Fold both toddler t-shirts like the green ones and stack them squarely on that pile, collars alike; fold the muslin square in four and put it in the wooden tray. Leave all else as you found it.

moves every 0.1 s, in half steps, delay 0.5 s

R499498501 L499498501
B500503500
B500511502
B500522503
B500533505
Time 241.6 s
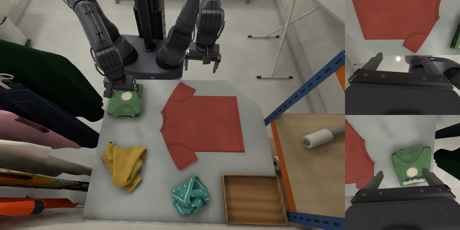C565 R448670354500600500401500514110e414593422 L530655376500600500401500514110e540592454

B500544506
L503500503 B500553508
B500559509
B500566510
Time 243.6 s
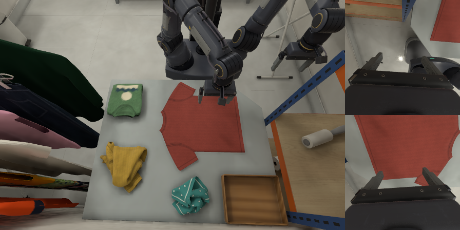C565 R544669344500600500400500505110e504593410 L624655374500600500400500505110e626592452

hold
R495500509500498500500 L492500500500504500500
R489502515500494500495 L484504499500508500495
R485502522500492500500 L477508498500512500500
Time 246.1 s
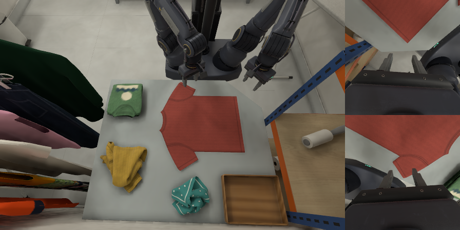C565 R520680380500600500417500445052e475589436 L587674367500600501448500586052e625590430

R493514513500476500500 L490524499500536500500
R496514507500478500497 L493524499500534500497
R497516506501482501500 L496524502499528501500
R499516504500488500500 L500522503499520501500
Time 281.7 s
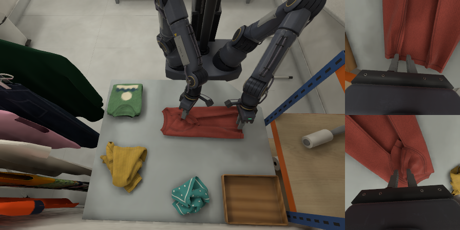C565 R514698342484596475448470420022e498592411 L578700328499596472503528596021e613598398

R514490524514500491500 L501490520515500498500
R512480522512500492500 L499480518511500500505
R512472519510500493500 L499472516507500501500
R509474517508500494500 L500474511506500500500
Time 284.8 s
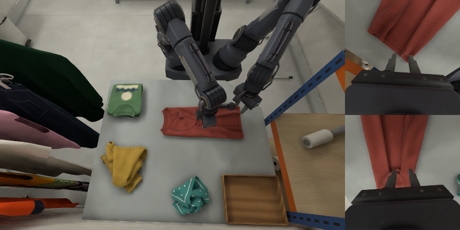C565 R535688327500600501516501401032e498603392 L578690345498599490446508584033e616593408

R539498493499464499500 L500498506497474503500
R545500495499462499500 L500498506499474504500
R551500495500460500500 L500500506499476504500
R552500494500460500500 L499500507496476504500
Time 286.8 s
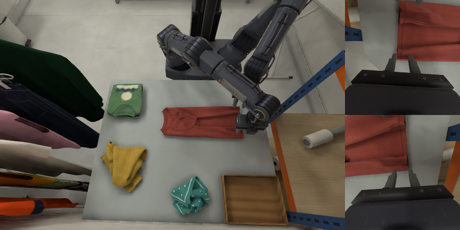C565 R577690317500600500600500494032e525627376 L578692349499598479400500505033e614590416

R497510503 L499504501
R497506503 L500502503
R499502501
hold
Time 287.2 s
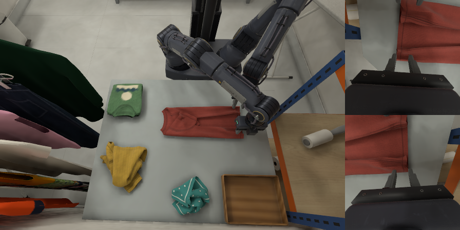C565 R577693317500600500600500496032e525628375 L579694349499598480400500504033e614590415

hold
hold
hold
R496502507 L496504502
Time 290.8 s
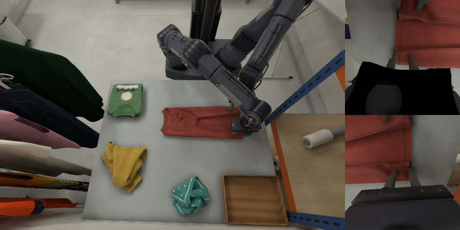C565 R576703319500600500600500496034e523629374 L578702350499598480400500504033e610592409

R492506503 L493504502
R493506502500500500493 L493502502500500500494
R490506502 L493504502
R490506502501500501496 L493504502500500500496
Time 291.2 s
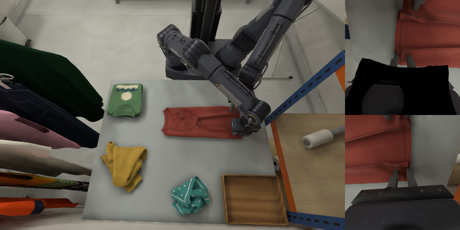C565 R576703319501600500600499496022e522628374 L577702349499598479400500504023e610592409

R490506502 L492504503
R490506502 L492504503
R490506502 L492504503
R490506502 L493504502
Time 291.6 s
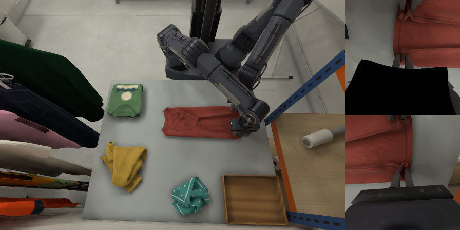C565 R575703319501600499600499496011e521627374 L576702349499598479400500504012e609592409

hold
hold
hold
hold
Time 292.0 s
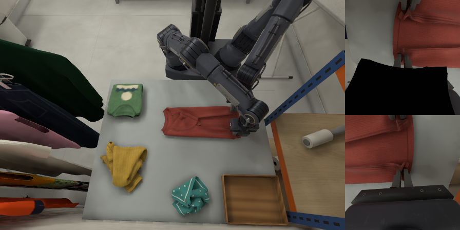C565 R574703319500600500600500496007e520627374 L575702349499598479400500504008e609592409

hold
R492500503500500500500 L492498503
R486494503 L486492503499500499500
R477484504500500497500 L479482502
R475474504500500497495 L475472501497500497495
R470462503498500496500 L468462503496500496500
R465456503500500494500 L463458504497500494500
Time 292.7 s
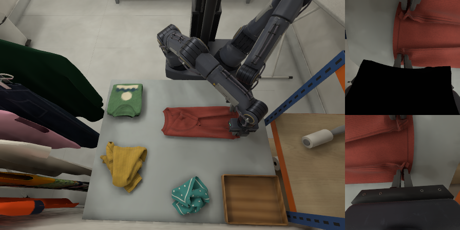C565 R573703319500600500600500496007e520627374 L575702349499598479400500504008e608592408

R460452501500500494500 L462454503497502494500
R462456503501500496500 L463456501497502494500
R463456504501500496500 L463454501497500494500
R462454503500500494500 L462454503497500494500
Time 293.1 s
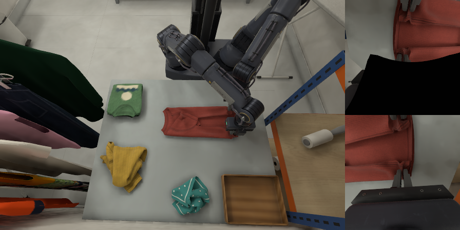C565 R569700319502600500600498496006e516624375 L571698350501597478400502504006e607591410

R462452503500500494500 L462454503497500494500
R463454504500500494500 L462456503497500494500
R462454503500500494500 L462456503496500496500
R462454503500500494500 L462454503496502496500
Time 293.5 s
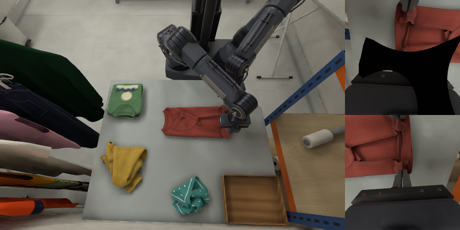C565 R561689319506600500600494496003e507617378 L562688350505597475400506504004e605590413

R462454503500500494500 L462454503497502494500
R462454503500500494500 L463456501497500494500
R462456503501500496500 L460456501497500494500
R462458503501500496500 L459458503497500494500
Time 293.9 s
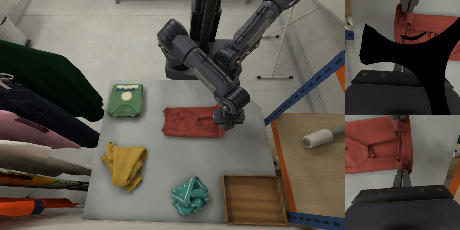C565 R554681320510600499599490496003e501613381 L555680350508596473401510504004e602589414

R456462503500500494500 L456464503497502494500
R451470503500500494500 L451472503494502495500
R446486505500500494500 L446488502494500495500
R446500505500500494500 L445504503497500494500
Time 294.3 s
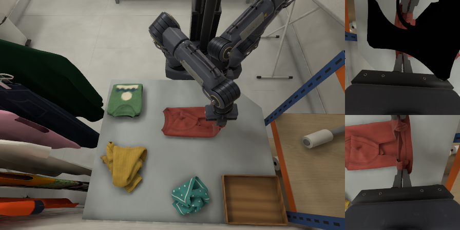C565 R546671320514599499599486496003e494609384 L547671350511595471401513504004e599589414

R448516503500500494500 L449520502497500494500
R452528502500500494500 L453528503497502494500
R455534502 L456534503496502496500
R456536503498500496500 L455536505496502496500
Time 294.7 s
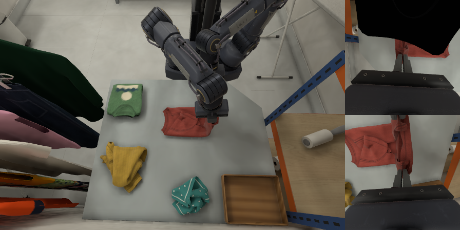C565 R536665320517598500598483496003e488607388 L538664351515594468402517505004e592590413

R458536504500500494500 L456536503496500496500
R456536503500500494500 L456538503497500494500
R455536502500500494500 L458538502497500494500
R456536503500500494500 L459536503497500494500
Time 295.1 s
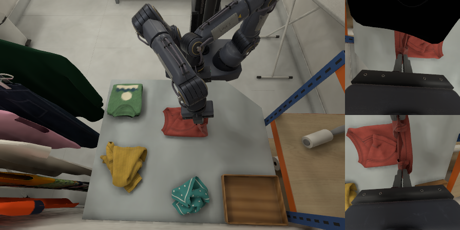C565 R524670321522598499598478496003e478606391 L526669351519592466403522505004e579593410

R458536504500500494500 L456536503496502496500
R459534503498500496500 L456536503496502496500
R459534503498500496500 L459536503496502496500
R456536503500500494500 L459536503497500494500
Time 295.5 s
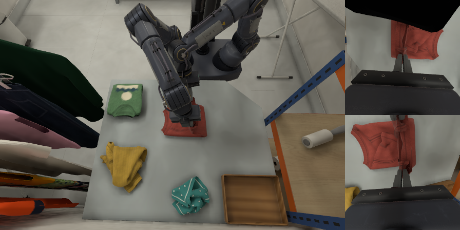C565 R515678321526597499597474496003e471607393 L516677351523590464403526504004e568597407

R456538503 L458536502497500494500
R459536503500500494500 L456534503496500496500
R465530503e467520500 L463530504496502496500
R470522503500500497500e465524500 L472524504
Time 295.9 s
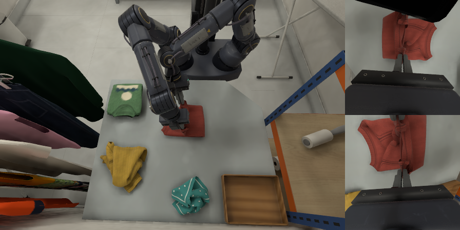C565 R507684321529596499596471497003e467608394 L508684352525589462404529504004e560601406

R479518502e470522500 L479518502499500499500
R486512503500500497500e479516499 L485512502499500499500
R493506502e487508499 L493506502
Re496504499
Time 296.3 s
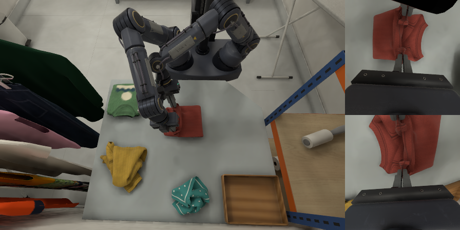C565 R498692322533595499594467497003e462611394 L499692352528587459406533503004e549609406

hold
hold
hold
hold
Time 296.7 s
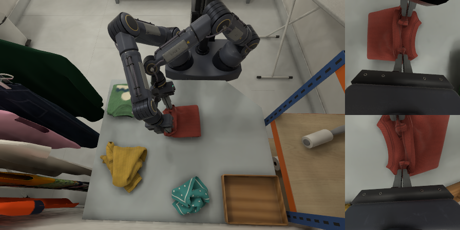C565 R494696322534594499594466497003e455615394 L495695352530586458406534503004e543614406

R504498501 L503500503
R504496501
L504498501
hold
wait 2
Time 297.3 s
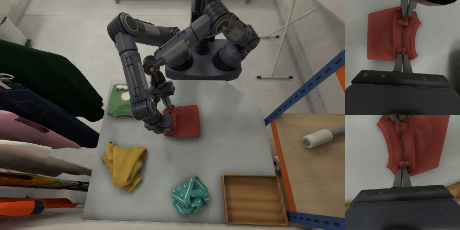C565 R494696322534594499594466497003e455615394 L495696352530586458406534504004e543614406

R503498503500502500510 L503498503500500500510
R504498501500502500521 L503496503500500500521
R504496501500504500500 L504496501
R504496501501504501527 L504496501500500500536
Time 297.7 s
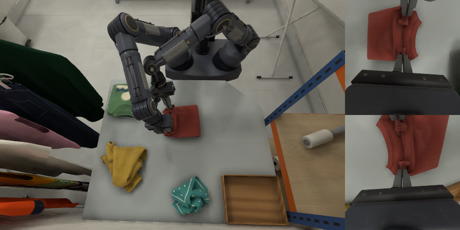C565 R494696322534594499594466497003e455615394 L495696352530586458406534504004e544614406

R504496501501504501500 L504496501
R504496501500504500516 L504496501500500500528
R501496501500504500500
R500496503501504501500 L501498501499500501500
R497498503502504504497 L496498502500500506497
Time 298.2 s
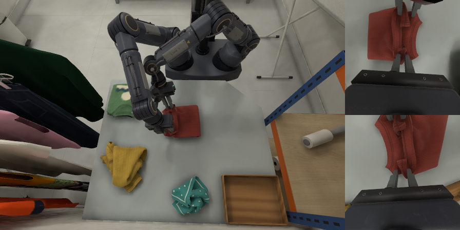C565 R494695322534594499594466494030e455615394 L495695352530586458406534504019e544613406

R493500502500502508494 L492498503499500510494
R485500502500502511500 L483500503500500511500
R476500502502502513492 L476500502500500511491
R468502503502504513500 L470502503500500511500
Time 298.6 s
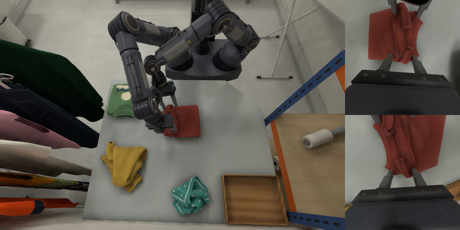C565 R494695322534594498594466492054e456614394 L496695352530586459406534504054e544613406

R465504503500504511497 L466502501499500513500
R468502503500502511500 L465502503500500511500
R465502503500502511497 L465500503500500511495
R470500503500502511500 L470500503500500511500
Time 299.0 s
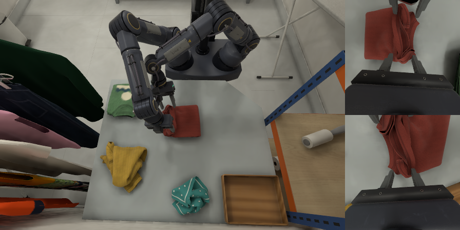C565 R491695322527596499596473489046e457613395 L492695352523588459404527504045e545613405

R475498504500502511500 L475498504500500511500
R482488502500502508500 L480490504500500508500
R486480503 L487482502
R490472502 L490476502
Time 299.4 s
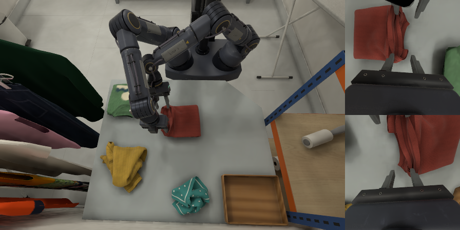C565 R484696322520598499597480487040e457613395 L485696352517590459402520504040e543614405

R494472503 L494476503
R499482501 L499484501
L501492501
hold
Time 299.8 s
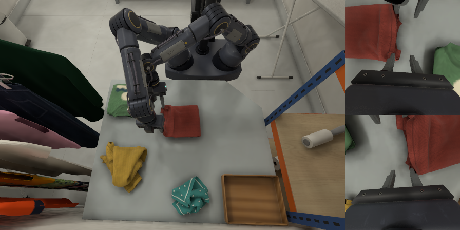C565 R479695322514599499598486486040e458611396 L480694353511591459401514503040e542615405

hold
R503496503 L504496501
R504492501 L504494501
R507488501 L507490501
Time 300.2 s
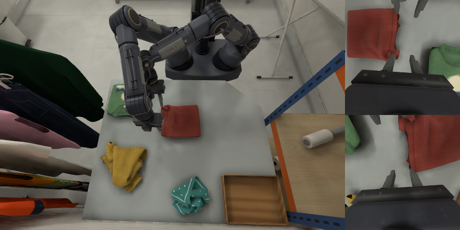C565 R478691322514599499598486486040e458611397 L479691353511591459401514504040e542615405

R510486501500500500497 L510486501499500501497
R516484501 L517482502
R520482502 L520482502500500500500
R524482501 L524484501500500500495
R527486500500500500496 L527488500500500500497
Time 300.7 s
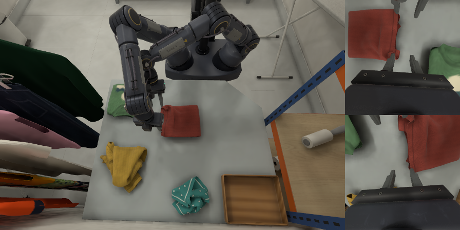C565 R478690322514599499598486486040e458610397 L479690353511591459401514504040e542615405

R530490500 L530490500
R531494502500500503500 L531492502
R538496500499496507500 L537494499500500506500
R545498501496494510500 L545498498502498510500
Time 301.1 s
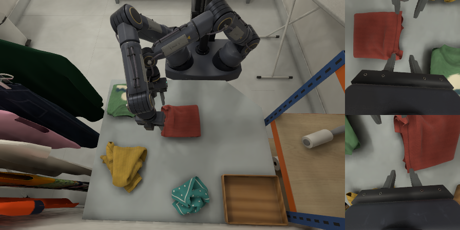C565 R482687322514599499598486486037e460609397 L483687353511591459401514504035e546611406

R555498499495494512500 L555500497502498513500
R562498501496494513500 L561500496502498513500
R571500500496494513500 L568500495502498513500
R572502499496494513500 L571500495502500513500
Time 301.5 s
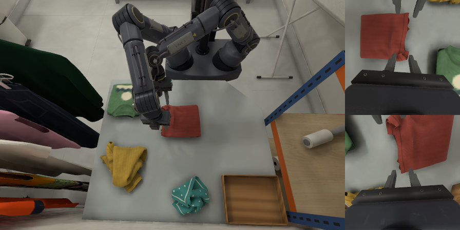C565 R487686322513599499598487486034e461609397 L488686352511591459401513504034e550608406

R575502499496494513500 L575502496502500513500
R574502500496494513500 L572502496502498513500
R569502502495494512500 L566502496502498513500
R565502500495494512500 L564502496502498513500
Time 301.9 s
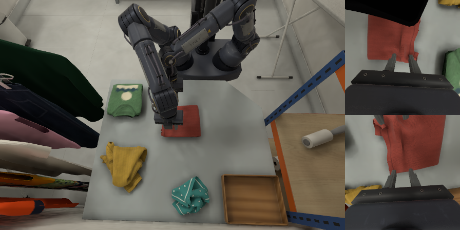C565 R499686321504600497599495491034e467608394 L499686351503592460400504502034e561601406

R555502499496494513500 L555504497503498511500
R547504500496494513500 L545504498503498511500
R534506499497496509500 L533504500500500508500
R524508501497498506500 L521506501500500506500
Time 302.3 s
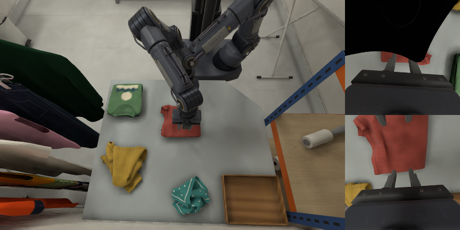C565 R514687321495600494600504495034e476608390 L514687350495592461400495502034e575595407

R516512501 L517514499e514502491
R514516502 L514518499
R509518503 L510518501
R506516503 L506516503
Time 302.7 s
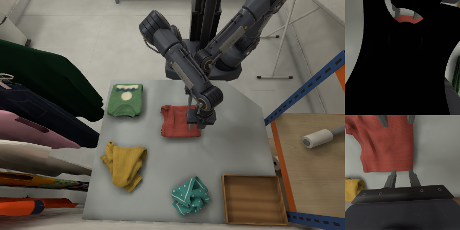C565 R525688321487599491599513499034e486609386 L525688349487592463401486501034e586592408

R503512500 L503512503
R501508501 L501508501
hold
R500500503
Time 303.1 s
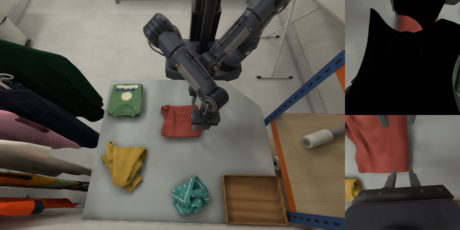C565 R528691320485598491599515499034e489610384 L528691348486592463401485501034e589592407

hold
hold
hold
hold
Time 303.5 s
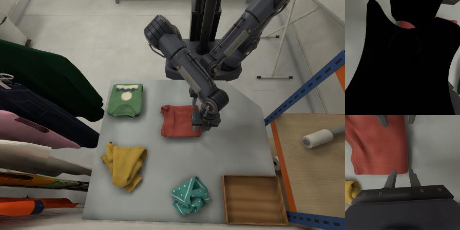C565 R529693320485598490599515499034e490611383 L529693348486592463401485501034e588592407

R499500501
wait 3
R500504503 L500504503
R500510503 L500510503
R500516503500498500500 L500516503
R500518503 L499518501
R500520503 L499520501
R500518503 L499520501
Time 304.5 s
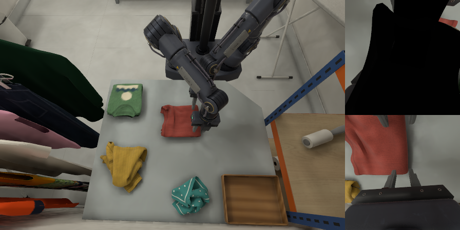C565 R528693320485598490599515499034e489611383 L529693348486592463401485501034e588592407

R500516503 L499516504
R500512503 L500512503
hold
R501502501 L501502501
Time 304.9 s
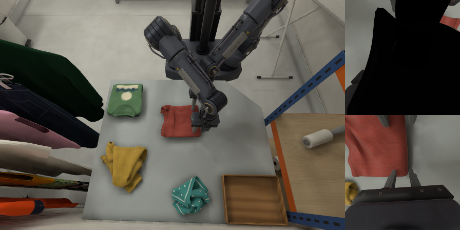C565 R528697321485598490599515500034e489612382 L528697349486592463401485501034e586593405

hold
hold
hold
hold
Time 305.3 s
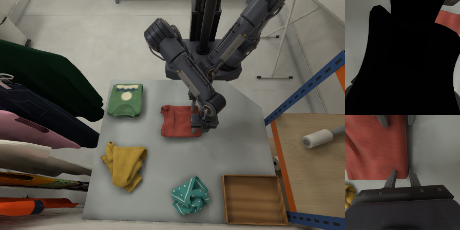C565 R528700321485598491599515500034e490612382 L528700349486592463401485501034e584594405

hold
R500500500 L500502500
R500502500 L500504500
L500504500
R500502503 L500504500
R500502503
R499504501 L499504499
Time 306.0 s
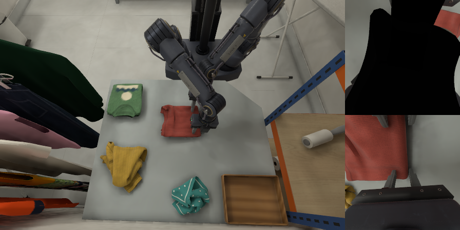C565 R528701321485598490599515500034e490613381 L528700349486592463401485501034e584594404

R500504500
hold
R499502501
R499502501
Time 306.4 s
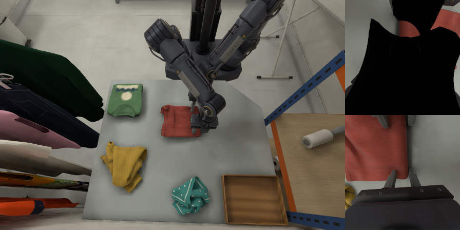C565 R528701321485598490599515500034e490613381 L528701348486592463401485501034e583594404

hold
hold
R501500501499500499494 L500502500500500500494
R499502501 L499502501
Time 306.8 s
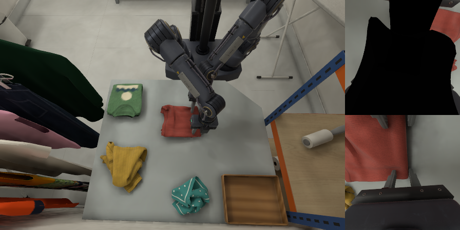C565 R528702321485598490599515500034e490613381 L528702348486592463401485501034e583594404

R496502502500500500490 L496502502500500500488
R493504502500500500490 L496502502
R493504502500500500490 L496504502500500500493
R494502503500500500490 L494504500
R493504502500500500490 L496504502501500499493
R493504502500500500494 L494504503
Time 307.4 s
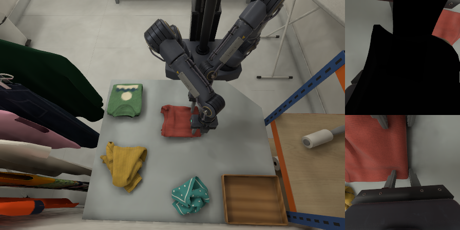C565 R528702321486598490599514500034e489613381 L528702348485592463401484501029e583594404

R493504502500500500492 L494504503500500500495
R493504502 L494504503
R492504503500500500495 L494504503500500500495
R490504502500500500495 L493504502501500499495
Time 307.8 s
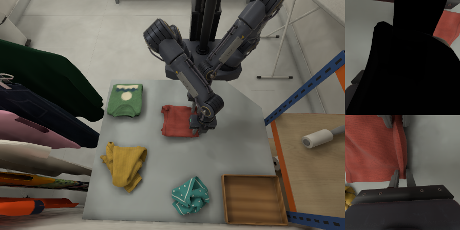C565 R527702321486598490599514500016e489613381 L527702348485592463401484501017e582595403

R490504502 L492504503501500499495
L494504503500500500495
R494504503
hold
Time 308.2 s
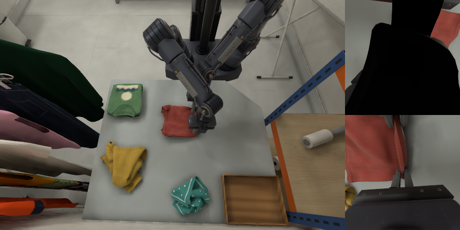C565 R526702321486598490599514500007e488613382 L526701348485592463401484501009e581595403

hold
hold
hold
R489492503 L489494503
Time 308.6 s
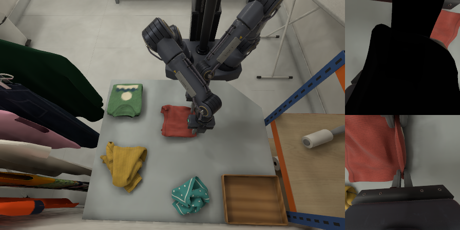C565 R525702321486598490599514500007e488612382 L525701348485592463401484500009e581595403

R479482502 L477482504
R470470503 L469470504
R466462501 L466464504
R465458503 L465458503
R465458503 L465458503
R468458503 L465458503
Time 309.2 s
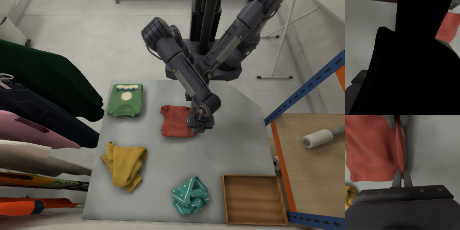C565 R524701321486598490599514500007e487612382 L524700348485592463401484500008e581595403

R468460503 L468460503
R470464503 L470464503
R477472504 L476472502
R487482502 L487484502
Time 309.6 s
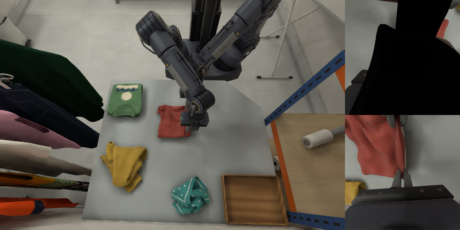C565 R516692321486598490599514500007e482608388 L516692349485592463401484501008e580595405

hold
L501498501
hold
hold
